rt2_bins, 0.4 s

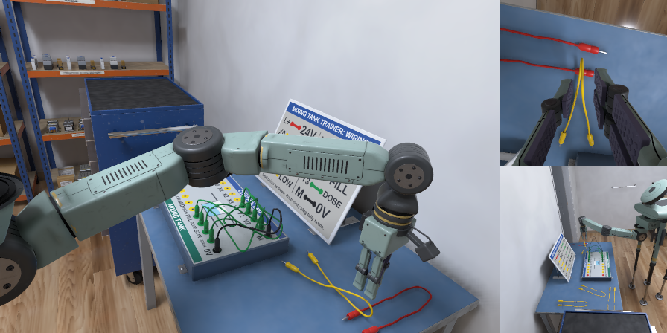R 735 -382 109, -1 1 -100, -99 17 1, 25. Base. Camera 219 -511 560, 67 61 -43, 69 -72 6

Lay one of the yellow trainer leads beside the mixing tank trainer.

0 129 128 122 128 129 130 202 128 128 128
